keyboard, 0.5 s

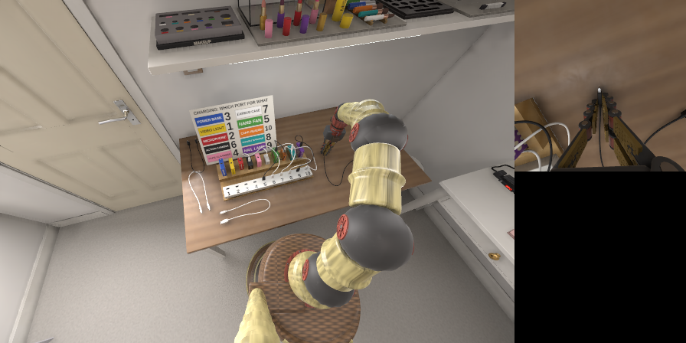R 389 800 609, 0 100 -1, 100 0 -5, 7. Base. Camera 821, 0 86 51, 100 0 0

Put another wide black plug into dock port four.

> d1 r53 s1 q5 x7
